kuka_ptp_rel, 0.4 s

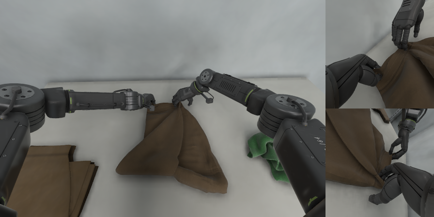R joints 74 22 -92 49 119 -53 -85, 638 -101 819, 21 -2 -98, -5 100 -3, 55, tips 13 7 104, 18 76 105, 4 73 105, -11 71 102, -23 74 92. L joints 83 28 -114 85 37 -31 83, 615 52 821, 8 -20 -98, -96 25 -13, 0, tips 9 -43 100, 18 -49 105, 1 -51 106, -10 -44 103, -24 -45 92. Torso joints 701. Base. Head 0 49. Camera 133 0 1368, 66 0 -75, 0 -100 0

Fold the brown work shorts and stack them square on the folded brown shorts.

R: PTP_REL {A1 -1.19, A2 -0.77, A3 1.99, A4 -2.99, A5 1.83, A6 -1.83, A7 -3.32}
R: GRIP(51.9)
R: SET_index({index_x -0.8, index_y -3.6, index_z -0.1})
R: SET_middle({middle_x 0.0, middle_y -1.3, middle_z -0.2})
L: PTP_REL {A1 0.00, A2 -0.07, A3 -0.03, A4 -0.11, A5 0.09, A6 0.04, A7 -0.05}
